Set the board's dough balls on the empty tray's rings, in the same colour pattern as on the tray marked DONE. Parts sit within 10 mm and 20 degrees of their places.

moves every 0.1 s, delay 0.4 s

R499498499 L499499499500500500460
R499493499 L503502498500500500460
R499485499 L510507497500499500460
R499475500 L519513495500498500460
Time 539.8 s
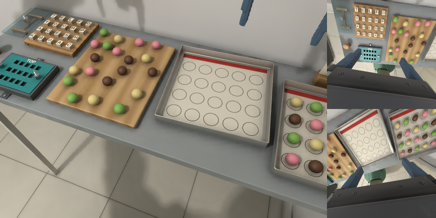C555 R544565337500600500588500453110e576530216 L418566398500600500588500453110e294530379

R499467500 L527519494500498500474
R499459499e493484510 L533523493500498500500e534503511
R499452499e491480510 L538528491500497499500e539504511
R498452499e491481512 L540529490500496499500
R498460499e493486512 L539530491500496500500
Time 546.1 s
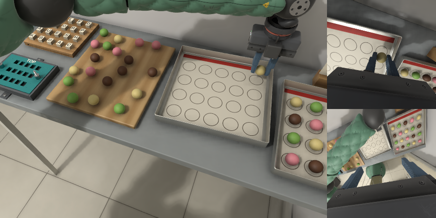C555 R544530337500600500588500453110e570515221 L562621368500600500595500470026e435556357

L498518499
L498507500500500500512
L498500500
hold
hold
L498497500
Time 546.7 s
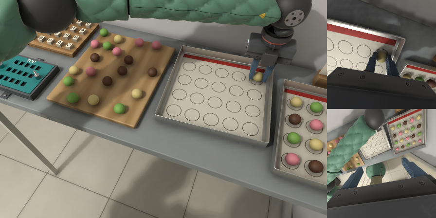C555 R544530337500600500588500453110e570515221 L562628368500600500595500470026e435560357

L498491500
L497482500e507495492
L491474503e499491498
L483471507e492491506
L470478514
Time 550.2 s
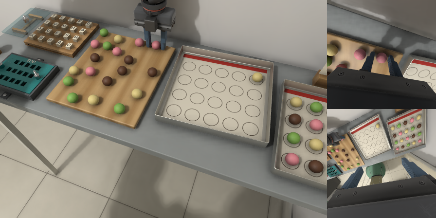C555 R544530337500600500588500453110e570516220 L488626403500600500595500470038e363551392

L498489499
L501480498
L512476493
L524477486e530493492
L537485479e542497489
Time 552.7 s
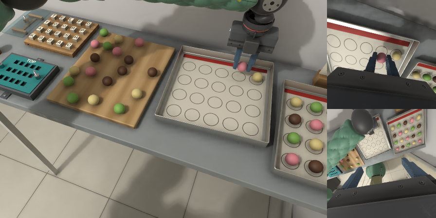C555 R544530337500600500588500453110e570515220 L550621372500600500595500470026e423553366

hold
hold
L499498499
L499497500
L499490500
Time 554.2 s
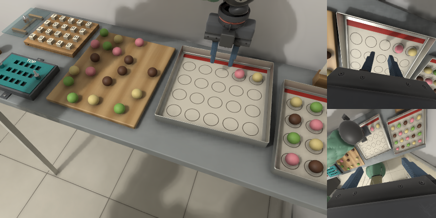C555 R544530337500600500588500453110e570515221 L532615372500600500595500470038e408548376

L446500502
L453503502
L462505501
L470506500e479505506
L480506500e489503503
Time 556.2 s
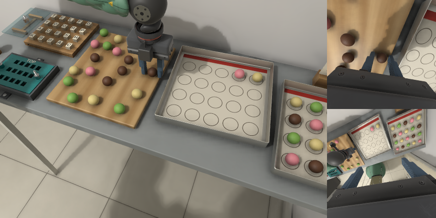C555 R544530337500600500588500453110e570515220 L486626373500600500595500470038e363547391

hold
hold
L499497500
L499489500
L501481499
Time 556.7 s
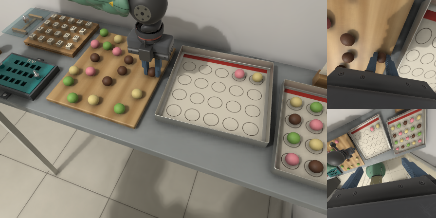C555 R544530337500600500588500453110e570515220 L486626373500600500595500470023e363547391

L511477500500500500503e514494496
L524478500e527494493
L538484500e540499490
L547492501e549504487
L551496502
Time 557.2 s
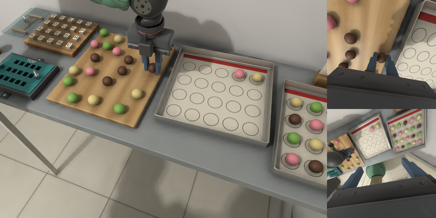C555 R544530337500600500588500453110e570515220 L487621373500600500595500470023e363546391

L552498502
L551499501
L548501501
L543505501
L534509501
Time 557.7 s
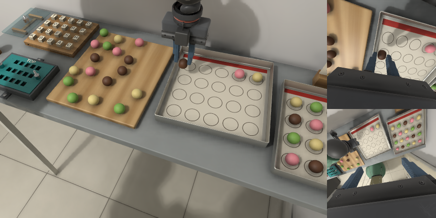C555 R544530337500600500588500453110e570516220 L511615374499600500595501470026e383543385

L524510501
L515509500
L507504500
hold
hold
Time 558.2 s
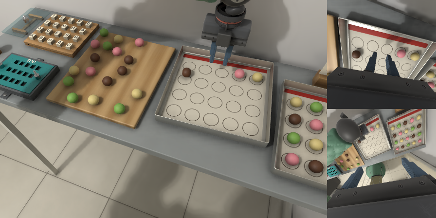C555 R544530337500600500588500453110e570515220 L535619375499600499595501470026e407549376

hold
L498492499500500499512
L496485499
L485485499
L471489499
L461493499e473496515
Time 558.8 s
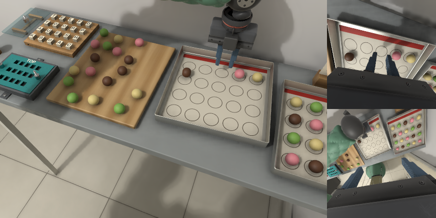C555 R544530337500600500588500453110e570515220 L538621376500600500595500470026e411551374

L457497498e470495515
L461502498
L468505498
L477506498
L484506499
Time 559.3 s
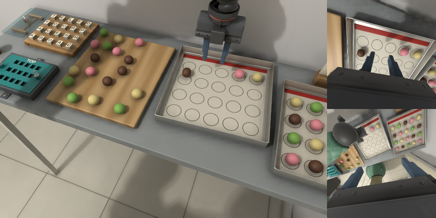C555 R544530337500600500588500453110e570515221 L527616375501600500595500470038e400547379

L491503499
L496500500
hold
hold
L499513500
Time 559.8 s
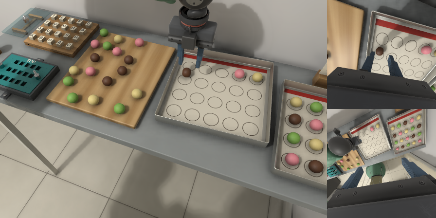C555 R544530337500600500588500453110e570515220 L512619374501600500595499469038e386546385

L499525500
L499523500
L499511500
L498504499
hold
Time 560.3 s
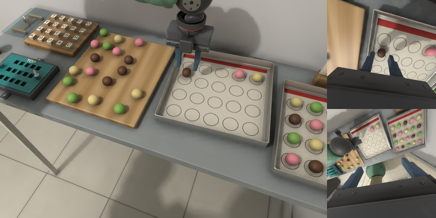C555 R544530337500600500588500453110e570515220 L511623374500600500595500470038e386547385

hold
L499498500500500500487
hold
hold
hold
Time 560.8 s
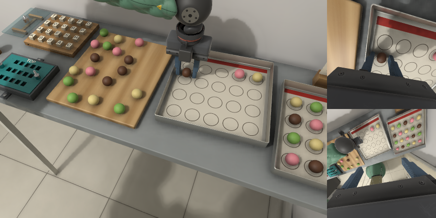C555 R544530337500600500588500453110e570515220 L511629374500600500595500470038e386551386

L499497499
L499489499
L500481500
L508473500
L518470500
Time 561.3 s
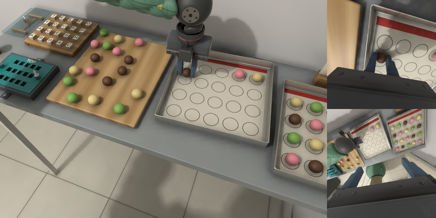C555 R544530337500600500588500453110e570515220 L511628374500600500595500470025e386551386

L533478501e538497483
L545489501
L544500501
L534507501
L523511501
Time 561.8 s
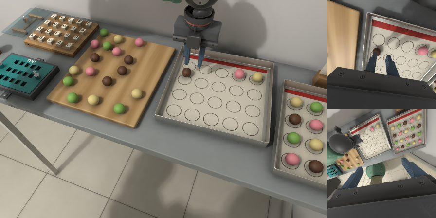C555 R544530337500600500588500453110e570515220 L517617375500600500595500470025e390547384

L514511501
L505505500
hold
hold
L499499500
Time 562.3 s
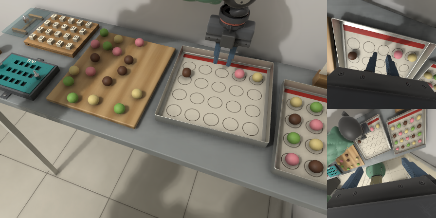C555 R544530337500600500588500453110e570515221 L537620376500600499595500470025e409550375

L499499500500500500513
L499496499
L499493499500498500500
L498489500500492500500
L497488500500486500500
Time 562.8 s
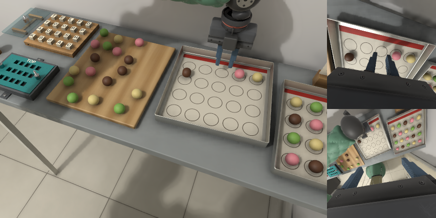C555 R544530337500600500588500453110e570515220 L538621376500600500595500470025e411551374

L493489499501482500500
L487492499500481500500
L484495499500482499500
L483497499500483500500
L483497499500482500500
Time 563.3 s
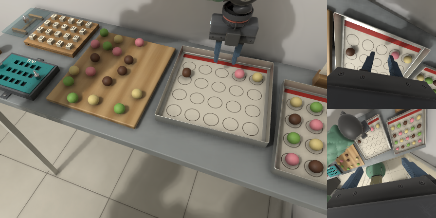C555 R544530337500600500588500453110e570515220 L537617376500600500599500485038e411549374

L484497499500482500500
L483498499500482500500e493497503
L483499499500482500500
L483498499500482500500
L483498499500482500500
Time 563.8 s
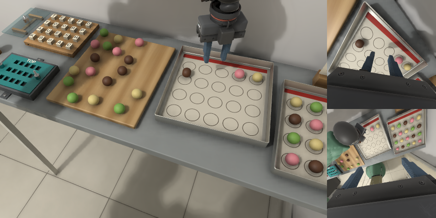C555 R544530337500600500588500453110e570515220 L529616375500600500598500520038e403545377

L483499500500481500500
L484501499499482500500
L484502499499483500500
L484503499500482500500
L486503499500482500500
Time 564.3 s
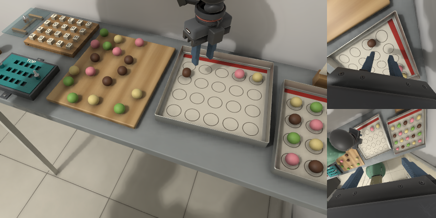C555 R544530337500600500588500453110e570515220 L520616375500600501585500552038e395541380

L489502499500482500500
L492502499500482500500e503500499
L495502499500484500500
L497500499500490500500
hold
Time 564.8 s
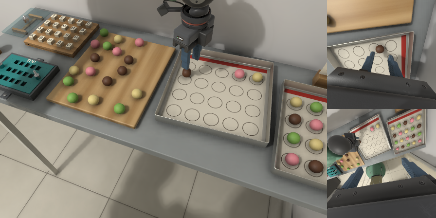C555 R544530337500600500588500453110e570515220 L513618374500600500562500578038e388539382

hold
L498513500
L498526499
L499524499
L499512500
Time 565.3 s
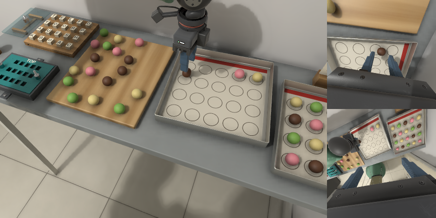C555 R544530337500600500588500453110e570516220 L511619374500600500546500589038e387537382

hold
hold
L499498499500500500488
hold
hold
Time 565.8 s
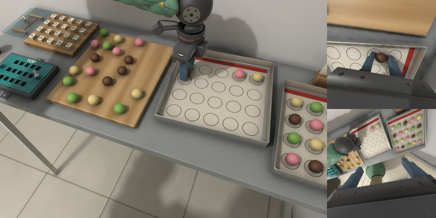C555 R544530337500600500588500453110e570516220 L511628374500600500546500589038e388542383

hold
L499496499
L499489499
L500481500
L507473500
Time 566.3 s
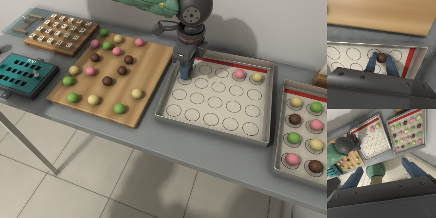C555 R544530337500600500588500453110e570516220 L511629374500600500546500589026e388542383

L518470500
L534478501e536502484
L544490502e548509479
L543501501
L535507501
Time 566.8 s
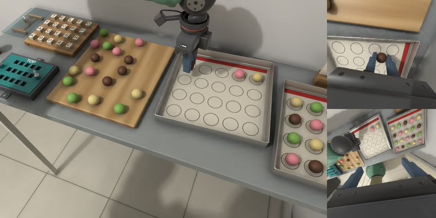C555 R544530337500600500588500453110e570515220 L514620374500600500546500589026e389539382

L524510501
L513510501
L505505501
L500501499
hold
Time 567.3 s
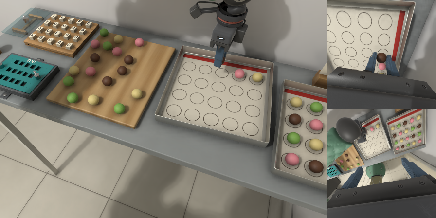C555 R544530337500600500588500453110e570515220 L535618376499600499546501589026e408541374

hold
L499511499
L499521499
L498518499
L498506500500500499512
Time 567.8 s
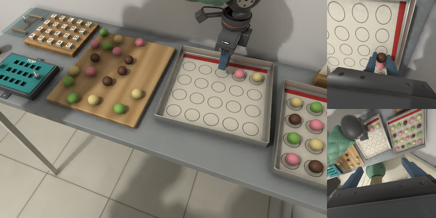C555 R544530337500600500588500453110e570515220 L538621376500600500546500589026e412544372

L498501500
hold
hold
L499497499
L499491499
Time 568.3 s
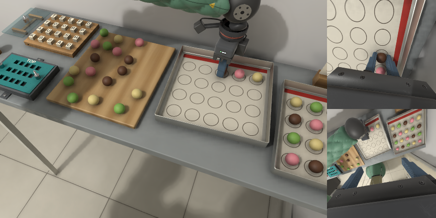C555 R544530337500600500588500453110e570515220 L538628376500600500546500589028e412548373

L498484499500501500500
L493476497501508500500
L486472494501515500500
L475476490500517500500
L465484485499518500500
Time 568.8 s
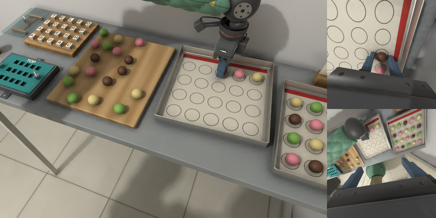C555 R544530337500600500588500453110e570515220 L538626376500600500547500589038e412548373

L461491482499518500500e474495513
L459496481500518500500
L460499481500518501500
L460499481499518501500
L459499481499518500500
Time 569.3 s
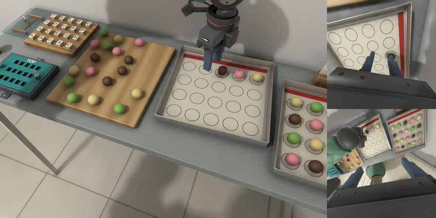C555 R544530337500600500588500453110e570515220 L526616370500600500570500571038e402540377

L458499481500518500500
L458499481500518500500e474501509
L459499481499518501500e475501508
L459499481499518501500e475503508
L460499481500518500500
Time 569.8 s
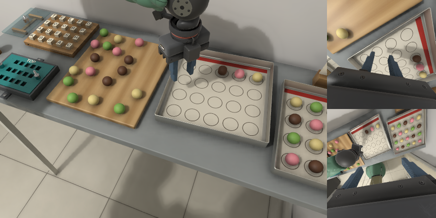C555 R544530337500600500588500453110e570515220 L504615359501600500590499543038e383537384

L459499481500518500500
L459501481500518501500
L464503484499518501500
L471505487499518500500e484508504
L479506490500518500500
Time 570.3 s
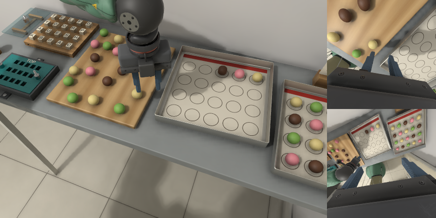C555 R544530337500600500588500453110e570515220 L482616348501600501600499510038e366535388

L485505493500517500500
L492502496500510501500
L497500499
hold
hold
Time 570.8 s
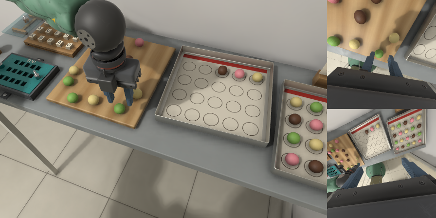C555 R544530337500600500588500453110e570516220 L467618341501600500597500475038e354537390

L498508500
L498517500
L498516500
L499509500
L499504499
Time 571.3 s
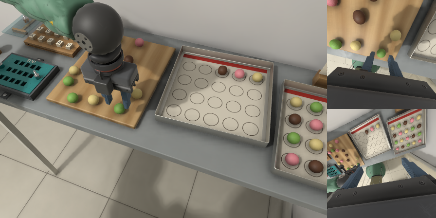C555 R544530337500600500588500453110e570516220 L466619340500600500595500470038e353538390

hold
hold
L499499500500500499487
hold
hold
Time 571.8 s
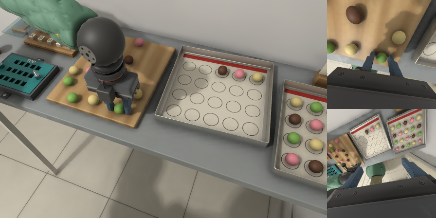C555 R544530337500600500588500453110e570516220 L465626340500600500595500470038e354542391

hold
L499497499
L499490499
L500482501e501493498
L508477506e506492497
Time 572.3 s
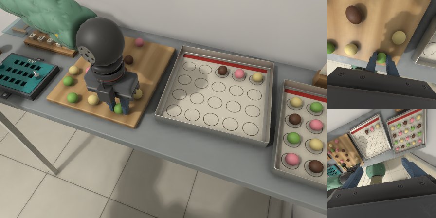C555 R544530337500600500588500453110e570516220 L465626340500600500595500470025e354542391

L519476512500500500500e513495497
L530484518e522500497
L539492524e530504496
L542497526e533508496
L541498525e533510496
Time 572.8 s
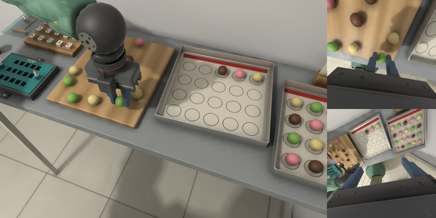C555 R544530337500600500588500453110e570516220 L468619342500600500595500470025e354539390

L541498526e534511495
L541498526e537512493
L541499525e537512492
L542499526e540512490
L542500526
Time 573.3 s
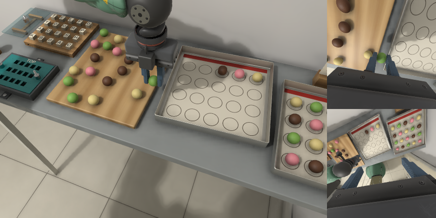C555 R544530337500600500588500453110e570515220 L490616356500600500595500470025e368539388

L540501525
L535504522
L527508517
L519509512
L512508508
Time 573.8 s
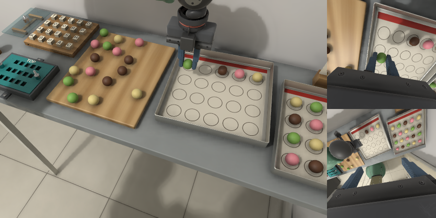C555 R544530337500600500588500453110e570515220 L513616371500600500595500470025e386543384

L506505504
hold
hold
hold
hold
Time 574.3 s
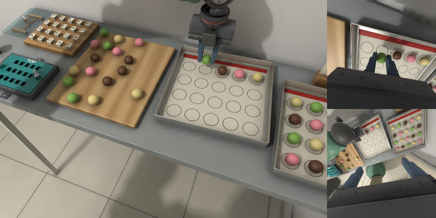C555 R544530337500600500588500453110e570515220 L526621379500600500595500470025e399549380

L499510500
L499521500
L499518500
L498507500500500500513
L498501499
hold
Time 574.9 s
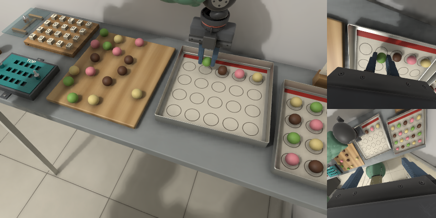C555 R544530337500600500588500453110e570515220 L526623380500600500595500470025e400550380

hold
L499497500
L499491500
L498483499
L492475496e498491499
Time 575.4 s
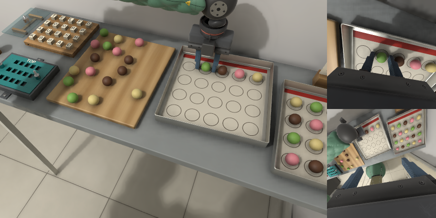C555 R544530337500600500588500453110e570515220 L526628380500600500595500470038e400553381

L483471491e491487502
L471476486e481489507
L462485480e474492510
L458492479e473494510
L457497478
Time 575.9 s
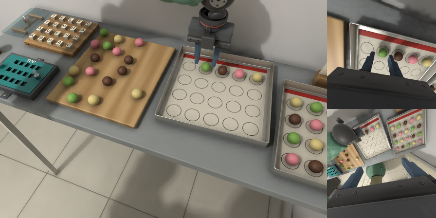C555 R544530337500600500588500453110e570515220 L524621379500600500595500470038e398550381

L456499477
L457499478
L456500477
L457501478e474499506
L461503480
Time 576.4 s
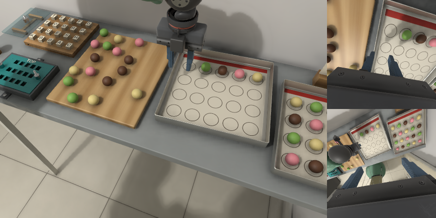C555 R544530337500600500588500453110e570515220 L503615367501600501595500470038e381542386

L468505484
L477506488
L484506492
L492503496
hold
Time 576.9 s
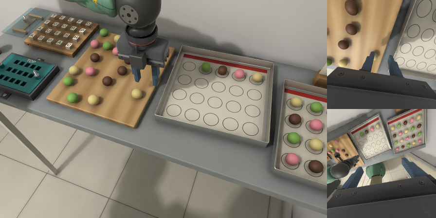C555 R544530337500600500588500453110e570516220 L482617355501600501595500470038e363539389

hold
L498508499
L498517499
R498498500 L498516500
L499510500
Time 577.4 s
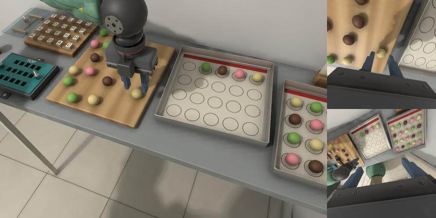C555 R544530337500600500588500453110e570516220 L476619353500600500595500470038e358540390

hold
hold
L499498499500500500487
hold
hold
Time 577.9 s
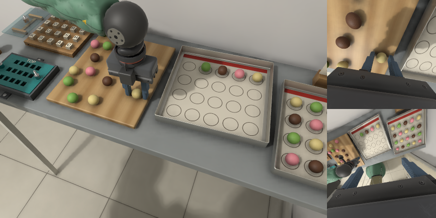C555 R544530337500600500588500453110e570516220 L476626353500600500595500470038e359544391

hold
L498497500e502501500
L498490500e502496499
L500483501
L508478506
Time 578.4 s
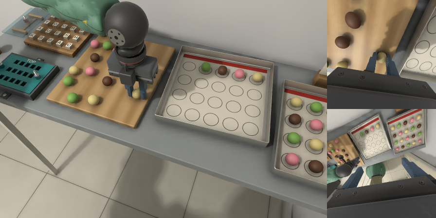C555 R544530337500600500588500453110e570516220 L476626352500600500595500470025e359544391

L517477513
L528483522
L536491527
L539496530e533507494
L538498530
